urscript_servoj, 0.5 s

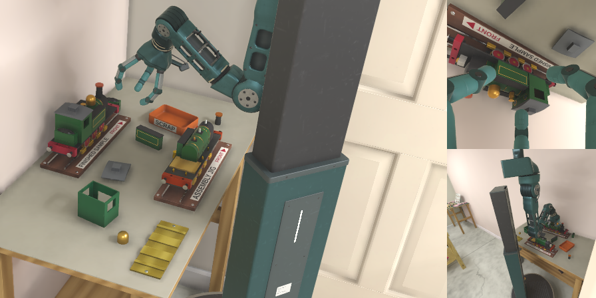R joints -45 -4 132 -28 -104 -98, 328 225 177, 11 43 -90, -76 62 21, 68, tips 0 -43 152, 36 21 152, -37 21 152. Torso joints 833. Base. Camera -1131 908 1013, 70 -48 -52, -50 -86 12
servoj([-0.7865, -0.0612, 2.3010, -0.4845, -1.8085, -1.7031])
rq_move(137)
set_thumb([0.000, -0.043, 0.152])
set_index([0.036, 0.021, 0.152])
set_middle([-0.037, 0.021, 0.152])
set_torso([0.833])
set_base([0.000, 0.000, 0.0000])

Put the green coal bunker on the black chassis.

servoj([-0.5812, 0.2220, 1.8817, -0.5091, -1.7004, -1.7522])
rq_move(135)
set_thumb([0.000, -0.042, 0.152])
set_index([0.037, 0.021, 0.152])
set_middle([-0.038, 0.022, 0.152])
set_base([0.000, 0.000, -0.0001])
